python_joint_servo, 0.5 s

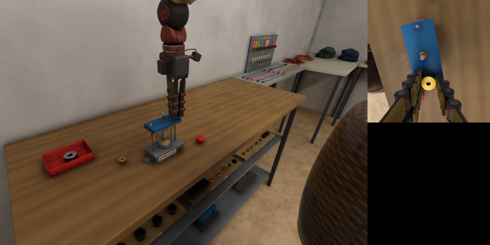R joints -27 23 38 84 0 35 -69, 549 266 150, 1 0 -100, 99 11 1, 24. Torso joints 376. Camera 52 501 409, 77 -42 -49, -47 -88 1
arm.servo_j([-0.476, 0.397, 0.669, 1.460, -0.008, 0.605, -1.198])
arm.gripper.move(0.024)
torso.move(0.376)

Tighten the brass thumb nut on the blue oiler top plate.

arm.servo_j([-0.478, 0.400, 0.669, 1.459, -0.013, 0.607, 0.003])
arm.gripper.move(0.010)
